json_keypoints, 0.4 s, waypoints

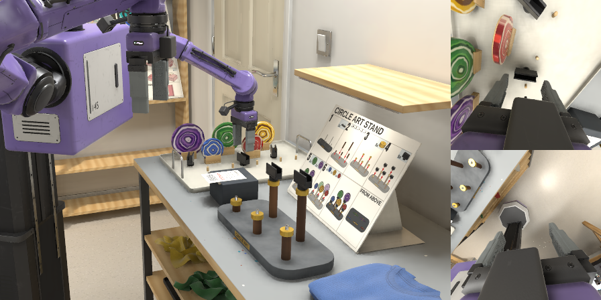R 336 -255 429, 0 0 -100, 0 -100 0, 94. L 326 637 78, 0 0 -100, 68 -73 0, 70. Base. Camera 707 -1243 665, -22 93 -30, 97 23 0
{"right": {"points": [335.5, -255.1, 549.4, 335.5, -198.0, 429.4, 335.5, -312.0, 429.4]}, "left": {"points": [326.7, 636.8, 197.6, 356.9, 603.6, 77.5, 295.6, 670.0, 77.8]}, "base": [0.0, 0.0, 0.000]}

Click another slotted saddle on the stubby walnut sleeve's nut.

{"right": {"points": [335.5, -255.0, 549.4, 335.6, -198.0, 429.4, 335.5, -312.0, 429.4]}, "left": {"points": [326.1, 637.4, 153.6, 357.1, 604.4, 33.7, 295.8, 670.8, 33.6]}}
